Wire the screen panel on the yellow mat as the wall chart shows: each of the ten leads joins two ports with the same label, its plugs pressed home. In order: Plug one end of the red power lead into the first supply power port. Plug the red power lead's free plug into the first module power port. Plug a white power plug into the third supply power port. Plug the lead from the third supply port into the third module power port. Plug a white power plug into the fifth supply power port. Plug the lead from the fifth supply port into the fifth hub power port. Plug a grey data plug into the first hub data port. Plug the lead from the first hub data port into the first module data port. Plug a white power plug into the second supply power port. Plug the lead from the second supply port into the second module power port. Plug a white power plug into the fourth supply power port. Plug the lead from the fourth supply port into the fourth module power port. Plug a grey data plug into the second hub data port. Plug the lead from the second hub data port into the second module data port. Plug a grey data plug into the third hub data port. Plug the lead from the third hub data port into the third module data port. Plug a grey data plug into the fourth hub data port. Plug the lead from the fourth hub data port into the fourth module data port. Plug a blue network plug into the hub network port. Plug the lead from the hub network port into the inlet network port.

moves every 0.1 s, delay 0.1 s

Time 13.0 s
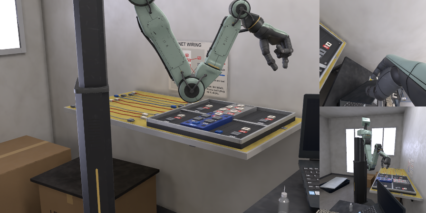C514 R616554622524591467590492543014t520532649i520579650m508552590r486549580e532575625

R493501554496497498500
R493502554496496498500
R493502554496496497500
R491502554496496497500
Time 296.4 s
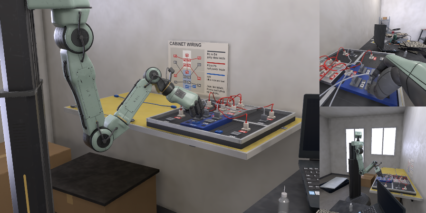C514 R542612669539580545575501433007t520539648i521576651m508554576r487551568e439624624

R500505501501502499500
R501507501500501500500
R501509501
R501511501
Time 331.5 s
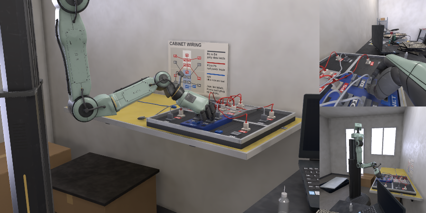C514 R553614659543578545573500431007t520538648i522575650m509554576r487551568e428590616

R501501500t506538483r500501500
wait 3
R500501500t502520494i502480493
R500500500t499500500i500499500
Rt500499500i501500500
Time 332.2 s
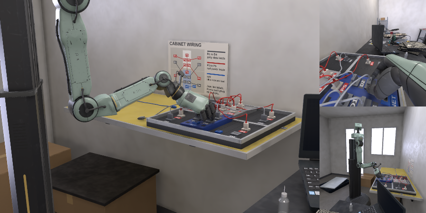C514 R553614659542579545573500431007t520538648i522575650m509554576r487552568e428590616

Ri501500500
Rt500500499i500500499
Ri499501500
Rt500496500i499504500m500500501
Rt500493501i498506500m500499506r500498505
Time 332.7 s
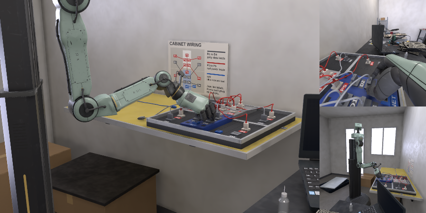C514 R553614659542579544573500431011t520535648i522577650m509554576r487552568e428590616

Rt500494501m500498509r500499506
Rt500498500i499502500m499498509r500499506
Rm499500507r500499506
Rt500501500i500499500r500498505
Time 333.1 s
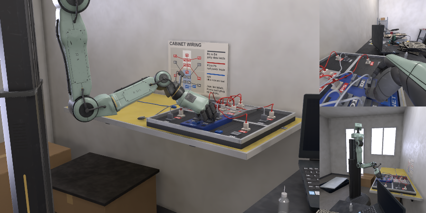C514 R553614659542579544573500431019t519529649i520583650m508552584r487551573e428590616

R500499499r500498504
R499498499m500500502
Rm500500502r500500501
Rr500500501
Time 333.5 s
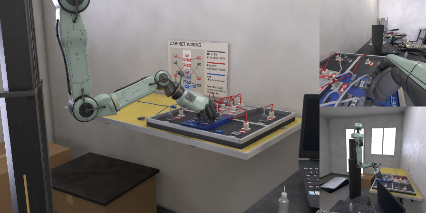C514 R553614659542579545573500431018t520530649i520583650m508552589r487548579e428590616

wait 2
R497495497t500499500i499500500
R494488494
R492480492
R490474493500498500500
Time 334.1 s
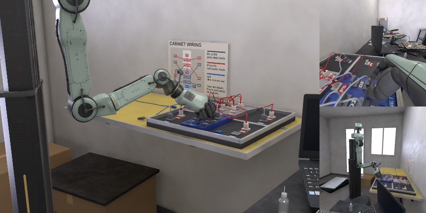C514 R551611658542579544573500431019t519530649i520583650m508552590r487548580e427590615

R486472502500493500500
R482473512500487500500
R481479516499483500500
R483485516499482500500
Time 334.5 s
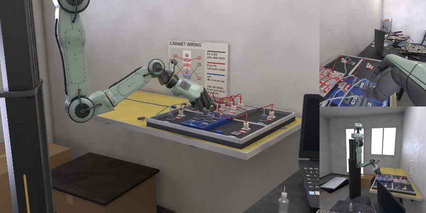C514 R545599659538579549580499439019t519529649i520583650m508552590r487548580e424590614

R483489516500482501500
R483491517501481501500
R482493517501481500500
R482495518500482500500
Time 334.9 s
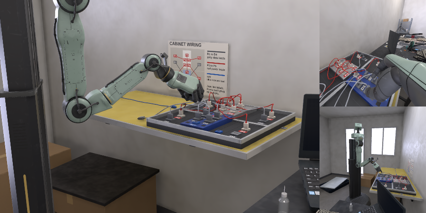C514 R537594665525580555592499460019t519529649i520583650m508552590r487548580e423590613

R482496518500482500500
R482497519500481500500
R482499519500481501500
R481499519500481501500
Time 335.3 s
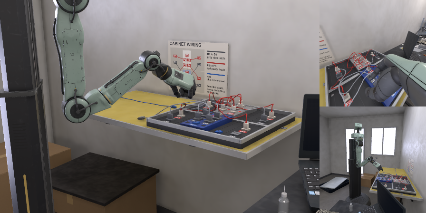C514 R527592675507580560600499491019t519529649i520583650m508552590r487548580e422590613

R481500519501482501500
R482500519501482501500
R482501519500481500500
R482502519500481500500
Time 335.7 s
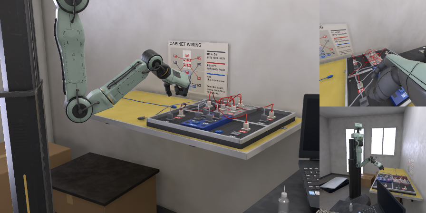C514 R519592682492580560599499515019t519529649i520583650m508552590r487548580e424590614

R482503520500482501500
R482503520500482501500
R482505519500482501500
R482506519500481501500
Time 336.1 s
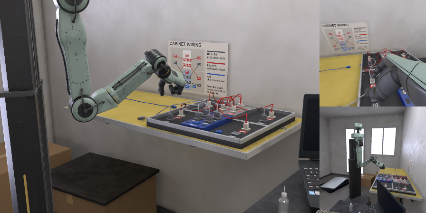C514 R509593691473580554589499545019t519529649i520583650m508552590r487548580e429590616

R482508520500481501500
R483510519500482501500
R483512518500482501500
R484515517500483500500
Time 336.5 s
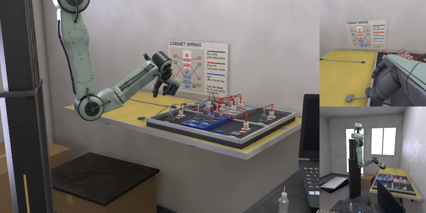C514 R501596699460580545575500566019t519529649i520583650m508552590r487548580e434589618

R485520516500484500500
R487524512500487501500
R491522508500492500500
R495517504
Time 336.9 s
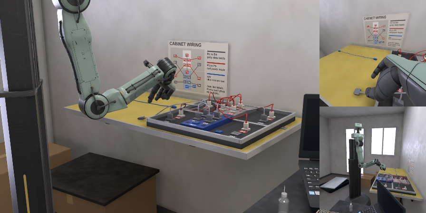C514 R493605706449580532554501584019t519529649i520583650m508552590r487548580e438589621

R497511501500499500500
R499505500
hold
hold
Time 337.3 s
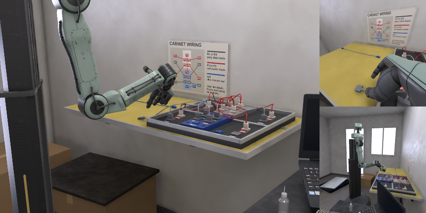C514 R492610707448580530551501586019t519529649i520583650m508552590r487548580e437589621

hold
hold
hold
R495504503
R489509507500500499500
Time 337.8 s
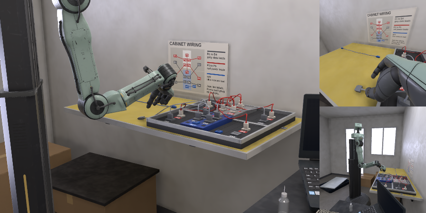C514 R492610707448580530551501586019t519529649i520583650m508552590r487548580e437589621

R482516511499500498500
R477522513499501498500
R478525513499501498500
R483526510499500498500
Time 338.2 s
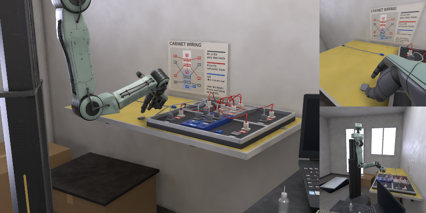C514 R483618712450582529552501586019t519529649i520583650m508552590r487548580e432590619

R490521506500500498500
R496516502
R500510500
R500506500
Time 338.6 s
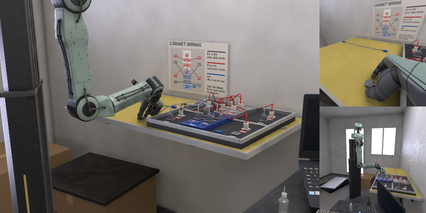C514 R480626714452583529552500586019t519529649i520583650m508552590r487548580e428590617

R500503500
hold
Rt499500500
hold
R499503500t499502500i500498500
Rt499505500i501495500
hold
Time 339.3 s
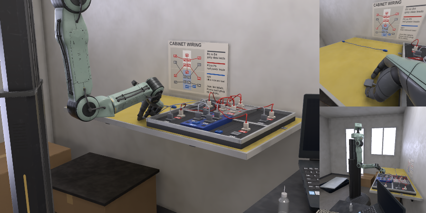C514 R480627714452583529552500586019t520529649i520583650m508552590r487548580e428590617

Rt499505500i501494500
Rt499506500i500495500
Ri500495500
Rt498507499i500495500
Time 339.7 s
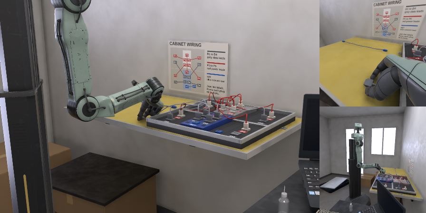C514 R480627714452583529552501586014t521531649i521576650m508552590r487548580e428590617

Rt498508499i500495500
Rt498504499i500498500
Rt499511497i501493497m500500498r500500499
Rt500517495i503487495m500499496r500500496
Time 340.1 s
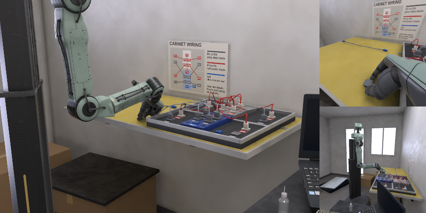C514 R480627714452583528552501586012t521532650i521573651m508552590r487548580e428590617

Rt500523494i503483494
R500502501t500521494m500500496r500500496
R500497501m500500496r500500497
R500490500m500500496r500500497
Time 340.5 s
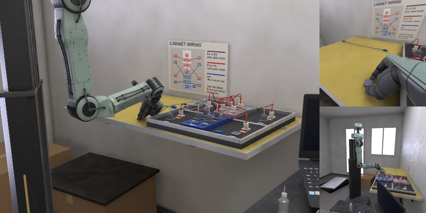C514 R480627714452583528552501586009t521534649i522572650m508552585r487548575e428590617

R502479498t501517496i502486495m500500496r500500497
R505471494500499499500t502511498i501491497m500500496r500501497
R513467485501496495500t502510498m500500496r500501497
R521467477501493491500t502512498i502489497m500500497r500501497
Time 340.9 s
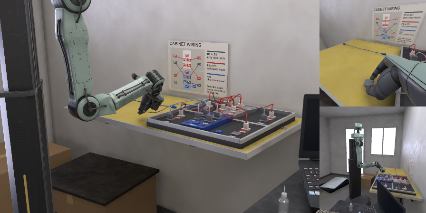C514 R481617712453584528551499586009t520534649i521573650m508552580r487549571e429590617

R525471473501490488500t502514497i502487496m500501498
R525475472501488487500t502515496i502485495m500501498r500501498
R525477472501488486500t502517495i502483494m500502498r500502499
R525479472501488486500t502518495i503482494
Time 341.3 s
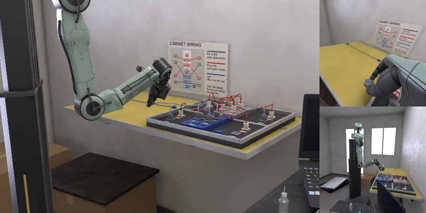C514 R493605700466591525536488592009t520535649i521573650m508553576r487550568e434589619

R526482471501488486500r499501499
R527485470501487486500
R529487469502487486500
R529489469502488486500
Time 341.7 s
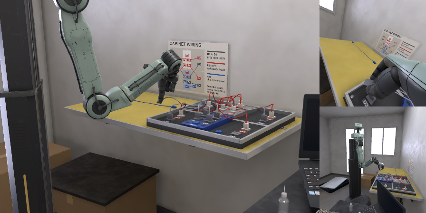C514 R505598687483596523515480597010t520535649i521573650m508554576r486551567e441588620

R529492469501489486500
R530493469501488485500
R530495469501488485500
R530497469501488486500
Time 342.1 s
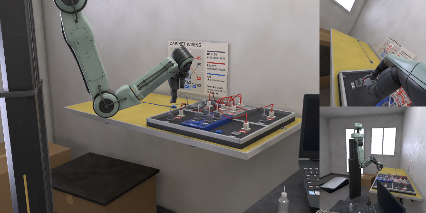C514 R519594674500597525493476597010t520535649i521573650m508554575r486551567e450587619

R531499469501488486500
R531500470501489485500
R531501470501489485500
R531502470501489486500t503518495
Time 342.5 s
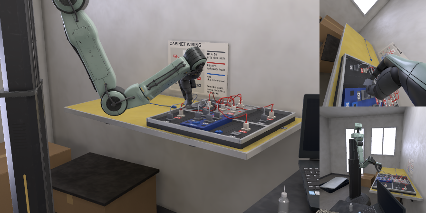C514 R531594662515595528473476593010t520535649i521573650m508554576r486551567e459584615

R531503470501489486500t503516495i502484494
R532504471501489486500t503515496i502485495
R532505472501489485500t503516496i503484495
R532507473501489485500t502519495i503482494
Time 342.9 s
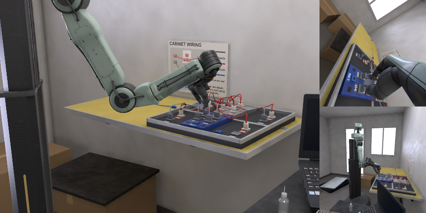C514 R548595648531588536450483585010t521534649i521573650m508554575r486551567e469580610

R533510474501489485500
R534512475501489485500
R535516477501490486500t502518495
R535519480500490487500
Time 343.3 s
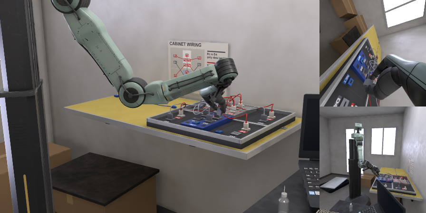C514 R563599637543578545434493574010t521535649i521573650m508554575r486551567e479574605

R531524485500493490500
R524528491500496494500
R514525497499499497500
R506518501499500498500
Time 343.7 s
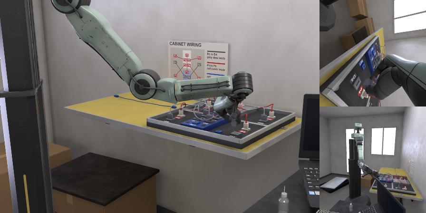C514 R576610631547572551426500567010t521535649i521573650m508554575r486551567e489566601

R502511502
R500506502
R500502501t501516496i502484495
Rt501510497i501490497
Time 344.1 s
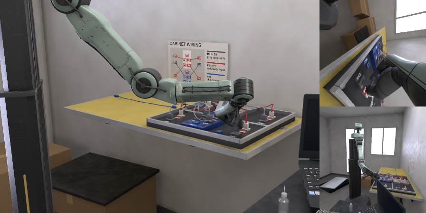C514 R577615632548571551426502567010t521535649i521573650m508554575r486551567e491565601

Rt501508498i501492498
hold
hold
R500502501501499499500
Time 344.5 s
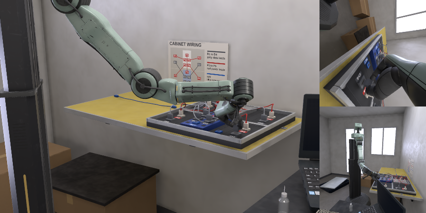C514 R577615632548572551426502567010t521534649i521574650m508554575r486551567e490565601

R500504501503498498500
R500503500
R499502499501499499500
R499502500
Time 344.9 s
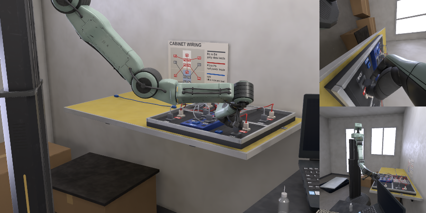C514 R577616632548569554425502566010t521534649i521574650m508554575r486551567e491565601

R499503500500501500500
R500503500501501501500
R501503500501501502500
hold
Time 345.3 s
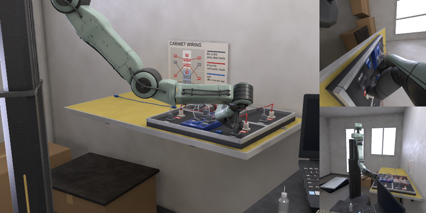C514 R577617632549569554425501566010t521534649i521574650m508554575r486551567e491565600

Rt501509498i501490497
R500502501t501511497i502488496
Rt501513497i502486496
Rt502515496i502485495
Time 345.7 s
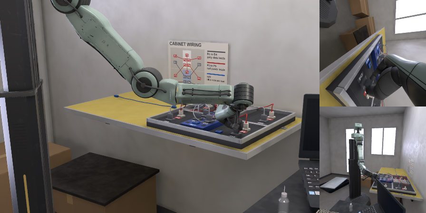C514 R577617632548569554425500567010t520534649i521573650m508554575r486551567e491564600

Rt503517496i503483495
Rt503518495i503482494
hold
Rt503522493i504477491m500500501r500500501
Rt505534487i507466484
R501503501t506540484i508461481
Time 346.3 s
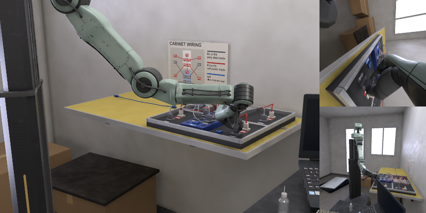C514 R577617632548569554425500567009t520535649i521573650m508554576r486551567e491564600

R501505500501500501500t506540483i508461480
R502507500502500503500
R502509500502500503500r500500499
R501511501
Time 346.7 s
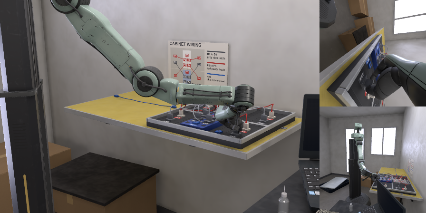C514 R577618632547569555425498567008t520536648i521573650m508554576r486552568e493562600

R501509501
hold
hold
hold
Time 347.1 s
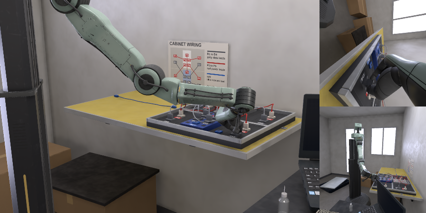C514 R577619632546569556425496566008t519537648i521573650m508554576r486551567e494561599

R500505502498500498500
R499503502496500496500
R499502502496500497500
R499501502497500498500
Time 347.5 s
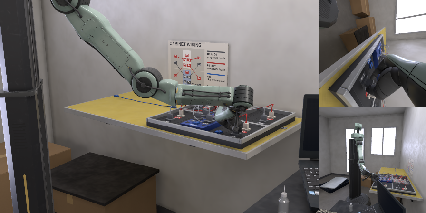C514 R577619632549569554425501567008t520536648i521573650m508554576r486551567e491564600

hold
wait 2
R499501501t503521494i504479493
R499501500t499500500i500499500
R499500500t500499500i500501500
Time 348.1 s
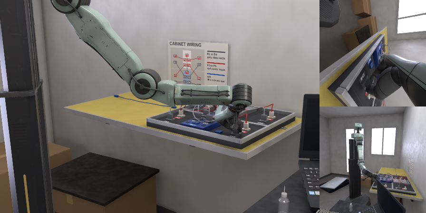C514 R577618632550569552425503567009t521535649i521573650m508554576r486551567e490566601

hold
R500500500t501501499i500501499
R500499499500500499500t500500499
Rt500497500i499505500r500500501
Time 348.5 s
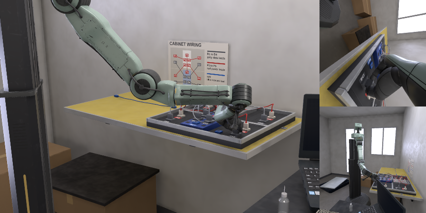C514 R576618632550569552425503567013t521532649i521575650m508554576r486551567e489566601

Rt499495500i498508500m500500502r500498506
Rt499497500i499507500m500497506r501497508
Rt499499500i499503500m500498510r501497508
R499499500t500501500m500500506r500499506
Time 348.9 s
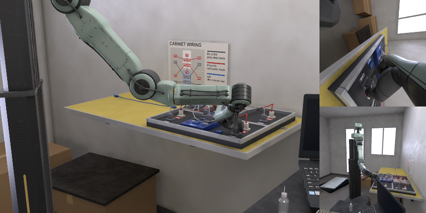C514 R576618632550569552425504567019t520529649i520581650m508554578r486550571e489566601

R496495497t500501500i500499500m500501505r500500504
R493490493
R491482491m500500503r500500502
R490475493500501500500m500500503r500500501
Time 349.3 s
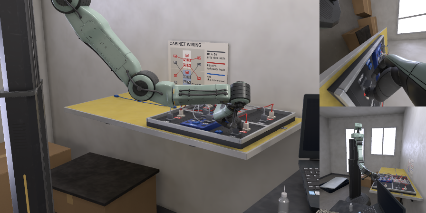C514 R575617631551569552426504567019t520529649i520583650m508552586r486548578e487567600

R488471507500502500500
R486471523500504500500
R486472533500507500500
R485473537501510499500
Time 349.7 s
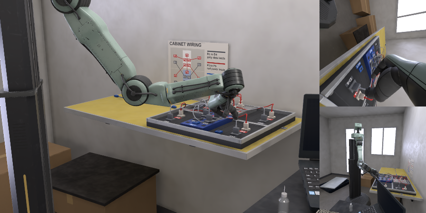C514 R570604633553569550428505570019t520530649i520582650m508552589r487548580e481572603

R483474540502512498500
R482476543502514498500
R481477546502516498500
R481480549502516498500
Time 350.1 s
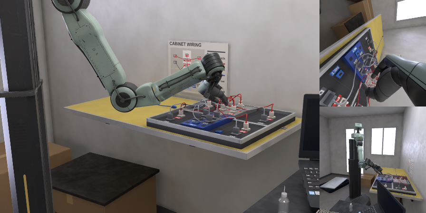C514 R563592649562568539443506582019t520530649i520582650m508552589r487548580e468580610

R480484550502516498500
R480488550501515498500
R480491549501515498500
R481493547502514498500
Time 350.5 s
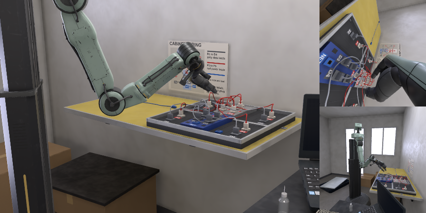C514 R555585670572566523465506593019t520530649i520582650m508552589r487548580e455585619

R482495546502514498500
R483497545501513498500
R483499544501513498500
R483500544501513498500
